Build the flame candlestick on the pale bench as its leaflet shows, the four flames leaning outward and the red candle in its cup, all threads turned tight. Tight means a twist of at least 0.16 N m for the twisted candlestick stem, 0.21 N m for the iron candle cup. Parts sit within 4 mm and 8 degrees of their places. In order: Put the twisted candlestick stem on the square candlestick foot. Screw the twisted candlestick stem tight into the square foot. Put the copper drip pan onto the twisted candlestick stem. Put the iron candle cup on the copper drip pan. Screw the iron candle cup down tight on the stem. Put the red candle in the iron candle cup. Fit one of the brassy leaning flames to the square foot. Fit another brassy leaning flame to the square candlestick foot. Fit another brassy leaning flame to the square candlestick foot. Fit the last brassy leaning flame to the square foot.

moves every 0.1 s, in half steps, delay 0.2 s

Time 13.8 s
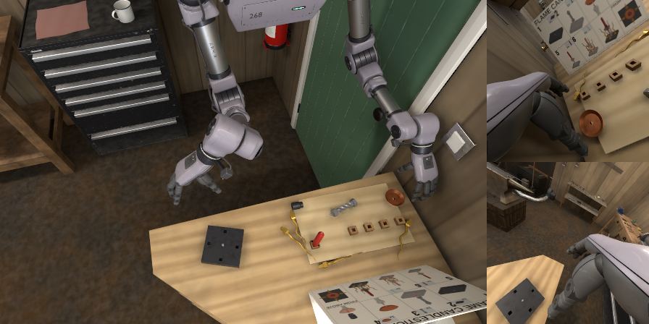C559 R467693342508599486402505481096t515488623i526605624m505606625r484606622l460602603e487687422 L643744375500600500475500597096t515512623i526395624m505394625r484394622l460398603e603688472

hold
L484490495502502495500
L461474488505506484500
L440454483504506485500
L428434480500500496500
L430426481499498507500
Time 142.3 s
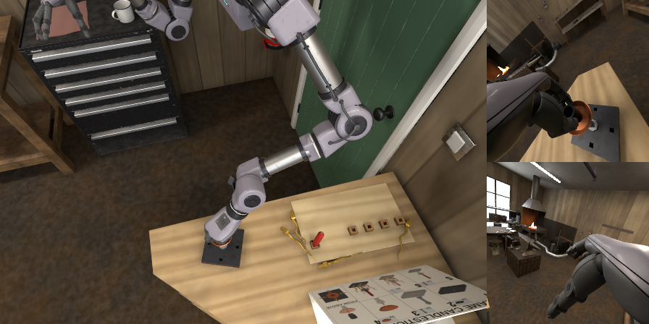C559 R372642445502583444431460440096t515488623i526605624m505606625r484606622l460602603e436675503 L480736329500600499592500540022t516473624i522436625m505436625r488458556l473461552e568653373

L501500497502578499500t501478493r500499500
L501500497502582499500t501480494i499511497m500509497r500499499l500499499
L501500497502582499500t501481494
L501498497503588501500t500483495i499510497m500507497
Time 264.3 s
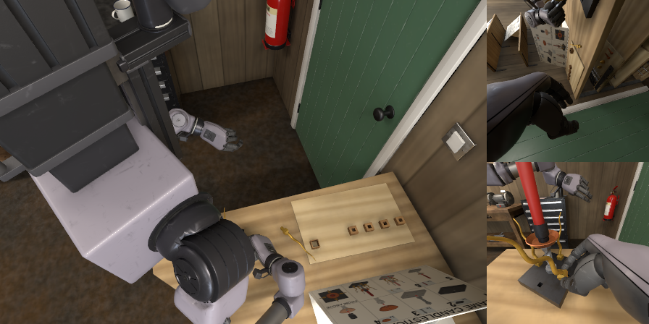C559 R495757319433575502501499600003t512534624i521558625m505545563r488543556l472540551e482696236 L491734417570553547444501583033t515477624i523430625m505430625r489460566l473462559e386705361

R456514497482520518500
R461522497489512510500
R467528496
R481520498
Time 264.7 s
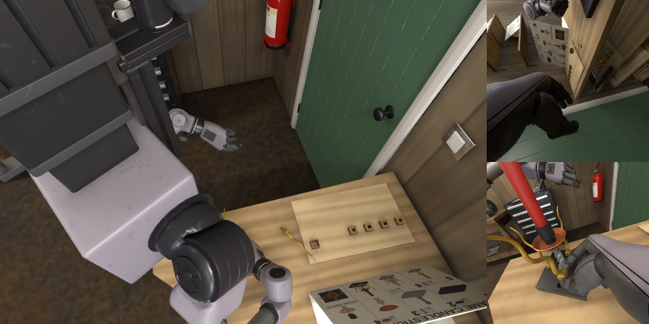C559 R485759318424564503517515597003t512534624i521558625m505545563r488543556l472540551e474695235 L490734417570553547444501583033t515477624i523430625m505430625r489460566l473462559e386705361

hold
R500500500
R500500500
hold
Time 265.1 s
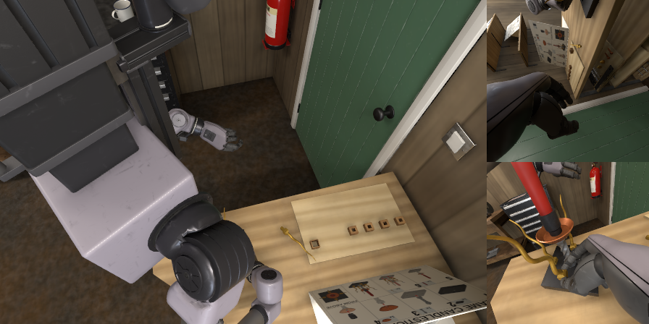C559 R482762317423564503517516597003t512534624i521558625m505545563r488543556l472540551e472695236 L490734417570553547444501583033t515477624i523430625m505430625r489460566l473462559e386705361

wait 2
R500500500499502498500
R499500498496506497500
R498502496493510495500
R499502498491512496500
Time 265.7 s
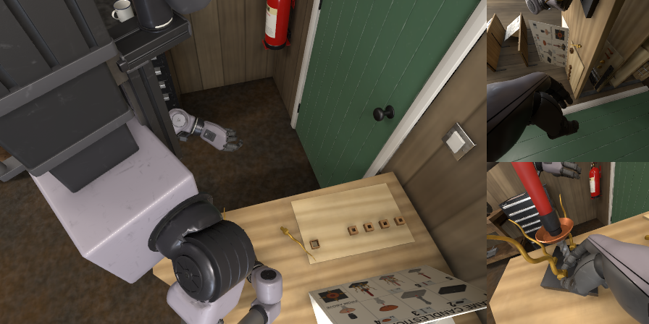C559 R482762317424565504519516597003t512534624i521558625m505545563r488543556l472540551e471694236 L490734417570553547444501583033t515477624i523430625m505430625r489460566l473462559e386705361

R499502498494510496500
R499506498
R500508500
R501510502
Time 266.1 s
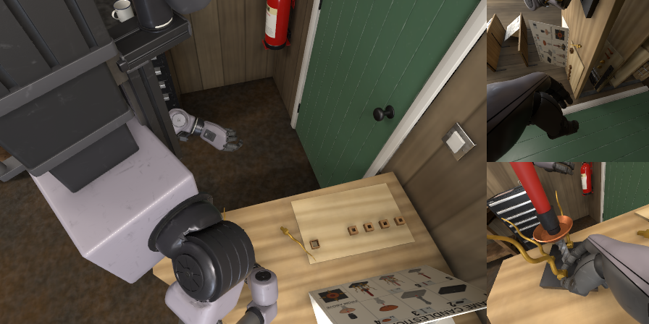C559 R481763317426567506526520594003t512534624i521558625m505545563r488543556l472540551e469692234 L490734417570553547444501583033t515477624i523430625m505430625r489460566l473462559e386705361

R501508502500498500500
R500506500499496498500
R500504500501494497500t509521492
R500504500501494497500
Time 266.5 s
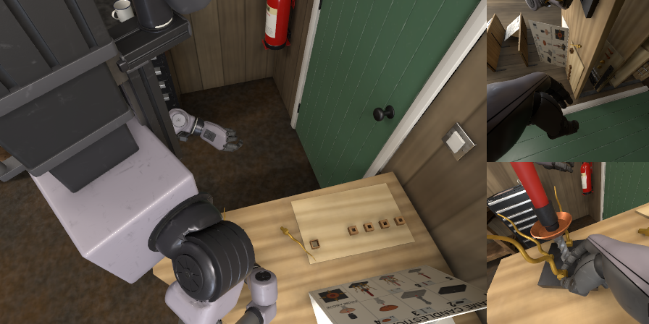C559 R481765317426568505525520595003t512534624i521558625m505545563r488543556l472540551e469693235 L490734417570553547444501583033t515477624i523430625m505430625r489460566l473462559e386705361

R500504500501494497500
R500504500502494499500
R500504500502492499500
R500506500501492497500
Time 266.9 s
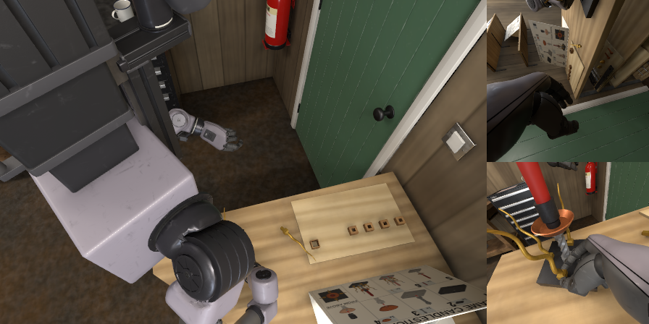C559 R481766317427569502521519596003t514533624i521558625m505545563r488543556l472540551e470694236 L490734417570553547444501583033t515477624i523430625m505430625r489460566l473462559e386705361

R500506500501492497500
R500506500
R500508500
R499508498
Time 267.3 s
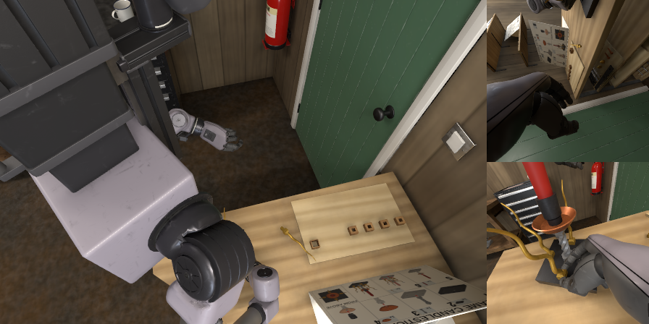C559 R482767317428570499516518597003t514533624i521558625m505545563r488543556l472540551e471695238 L490734417570553547444501583033t515477624i523430625m505430625r489460566l473462559e386705360

R499506498
Rt506522492
hold
R500500500
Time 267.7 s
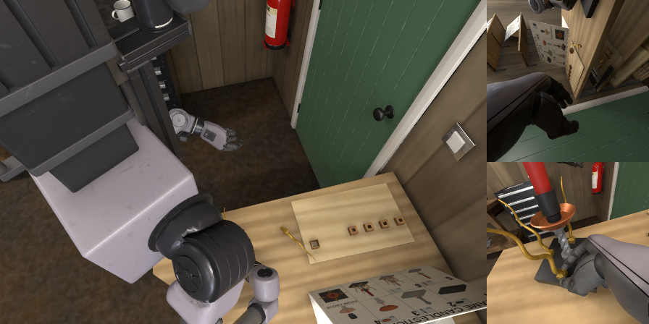C559 R481768317428569499516517597003t514533624i521558625m505545563r488543556l472540551e471696239 L491734417570553547444501583033t515477624i523430625m505430625r489460566l473462559e386705361

hold
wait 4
Rt503511497i499487495
Rt501500500i500499500
Rt500499500i500501500
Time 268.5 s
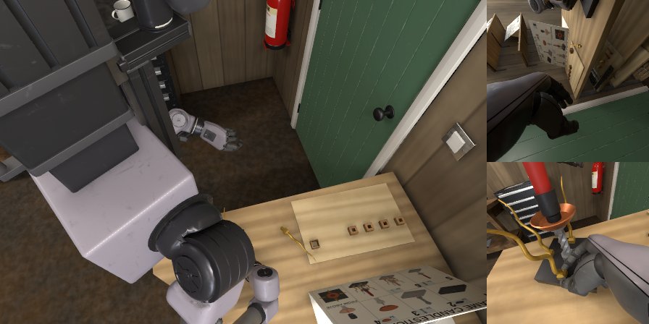C559 R481768317428570499516518597003t513533624i521558625m505545563r488543556l472540551e471696239 L490734417570553547444501583033t515477624i523430625m505430625r489460566l473462559e386705361

R499500498
Rt501500500i500501500
Rt501500500i500501500
Rt500496500i500504500
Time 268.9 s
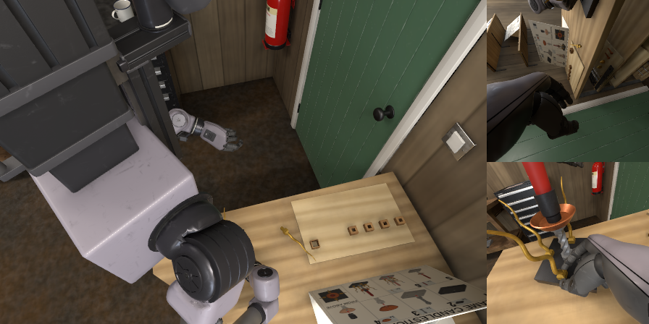C559 R482768317428570499516518597007t513531624i522560625m505545563r488543556l472540551e471696238 L490734417570553547444501583033t515477624i523430625m505430625r489460566l473462559e386705361

Ri500504500
Ri500504500
Rt500500499i500504500
hold
hold
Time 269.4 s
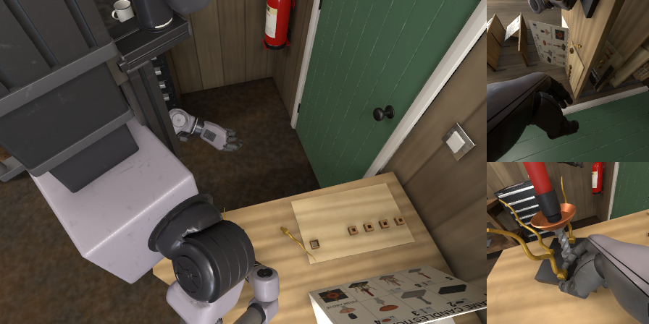C559 R481768317428570499516518597012t513527624i522563625m505545563r488543556l472540551e471696238 L490734417570553547444501583033t515477624i523430625m505430625r489460566l473462559e386705361

hold
hold
R514486502t500500501
R539460503
R556448505506492495500t501500501i500500501m500499504r500498504l500499503
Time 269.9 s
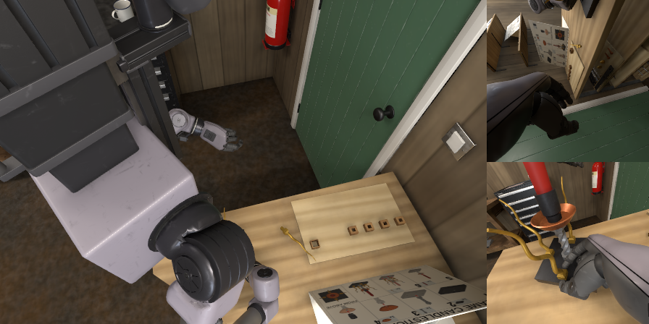C559 R482767317428570499516518597012t513528624i522565625m505545563r488543556l472540551e472696238 L490734417570553547444501583033t515477624i523430625m505430625r489460566l473462559e386705361

R557456507517478485500m500499506r500497506l501498505
R547470508526466480500t502500500i500499500m500500506r500497507l501498506
R538484508528460479500m500500506r500499506l500499505
R535494507528460479500m500500505r500500504
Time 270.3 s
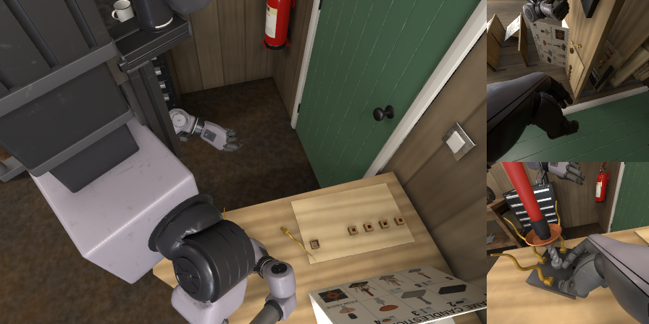C559 R494758318435576497503506600012t514528624i522565626m505544568r489540561l473538556e482696236 L490734417570553547444501583033t515477624i523430625m505430625r489460566l473462559e386705361

R537496506527460478500m500499504l500500502
R538498505527462478500r500500501
R538502505527462478500m500500501r500500501
R538502505527462478500
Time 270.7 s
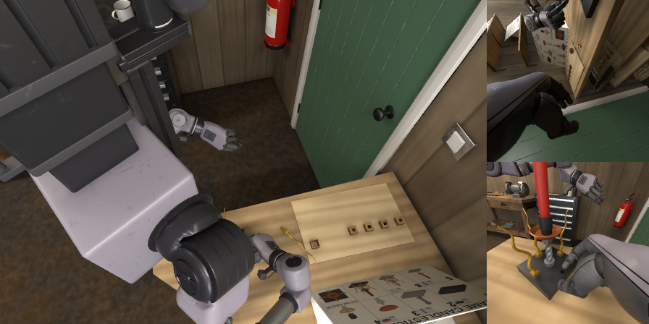C559 R503758320450586497473487595011t515528624i522565625m505543574r489540565l473538559e489699240 L490734417570553547444501583033t515477624i523430625m505430625r489460566l473462559e386705360

R539502503527462478500
R540502500527460478500
R539498498526462480500
R537496497527464482500
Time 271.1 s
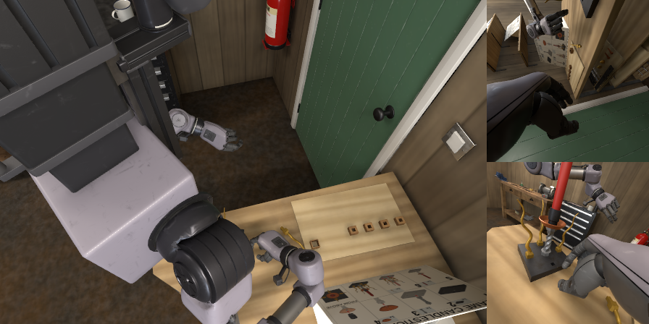C559 R512758320465594503444476579011t515528624i522565625m505544574r489540566l473538559e496700244 L490734417570553547444501583033t515477624i523430625m505430625r489460566l473462559e386705360

R532496497524468486500
R527496496519472488500
R521494498515478490500
R514496497511486495500
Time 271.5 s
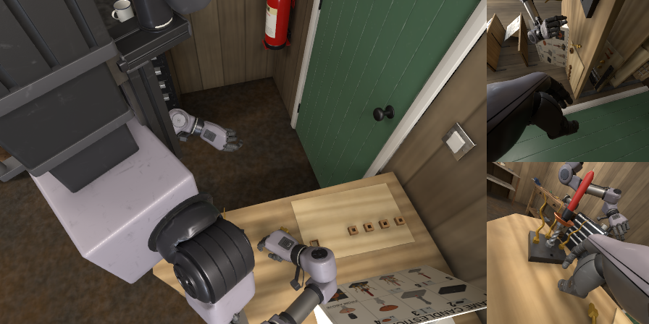C559 R519757320474596513424471558011t515528624i522565625m505544574r489540566l473538559e503701246 L490734417570553547444501583033t515477624i523430625m505430625r489460566l473462559e386705360

R506498499505494497500
hold
hold
hold
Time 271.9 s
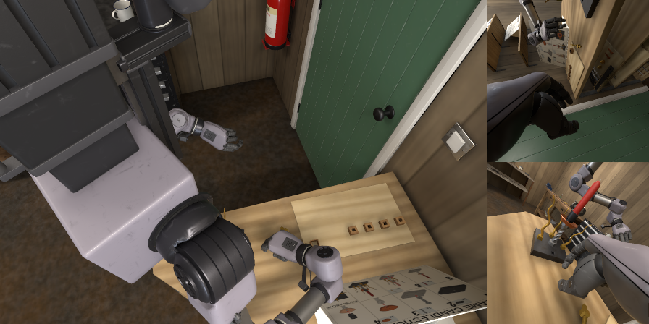C559 R521757320475596517419470551011t515528624i522565625m505544574r489540566l473538559e504701247 L490734417570553547444501583033t515477624i523430625m505430625r489460566l473462559e386705361

B501499504
B505496516
B510492533
B515489549
R503500501 B518487560
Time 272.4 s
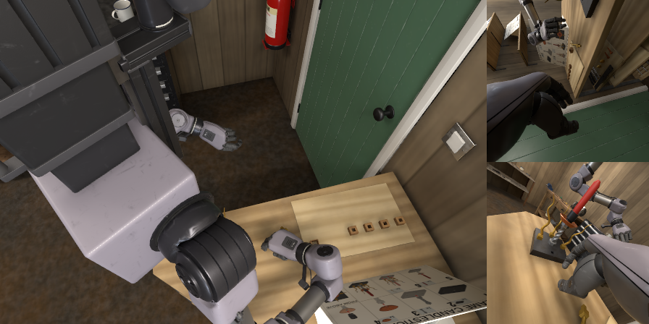C559 R522757323475596516418470549011t515528624i522565625m505544574r489540566l473538559e510701250 L489734419569554549441501581033t515477624i523430625m505430625r489460566l473462559e387705358

B520485565
B520485565
B518487559
B515489548
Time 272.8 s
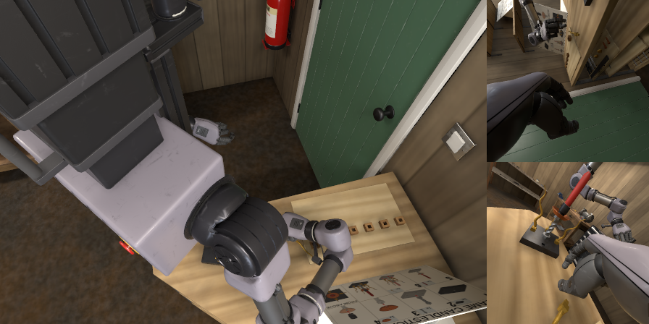C559 R530757338473596511410471533011t515528624i522565625m505544574r489540566l473538559e531701265 L479734427559554560428502569033t515477624i523430625m505430625r489460566l473462559e390705348

B510493532
B505496516
R499500498
hold
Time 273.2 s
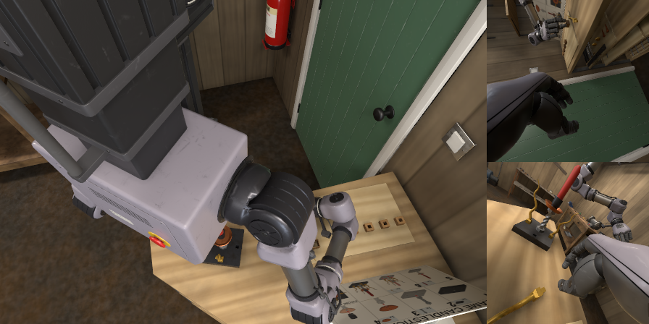C559 R533757351471596507407471521011t515528624i522565625m505544574r489540566l473538559e542701276 L472734432551553568419502559033t515477624i523430625m505430625r489460566l473462559e392705343

hold
hold
R505502497513488500500t500498500i500502500
R509502491527476500500t500496500i500504500
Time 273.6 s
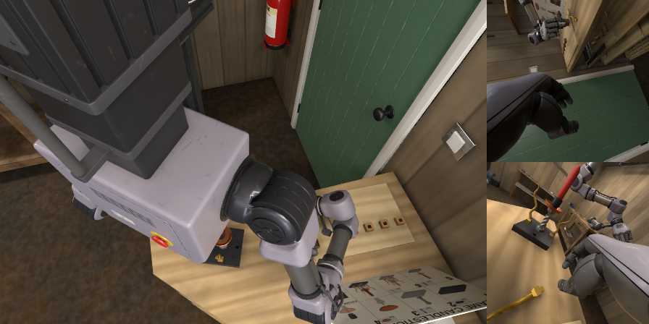C559 R533757350471596507407470521011t515528624i522565625m505544574r489540566l473538559e542700275 L471734431551553568419501559033t515477624i523430625m505430625r489460566l473462559e392705343

R515502486533466499500
R516502483534460501500
R517500480535458503500
R516498474533458504500
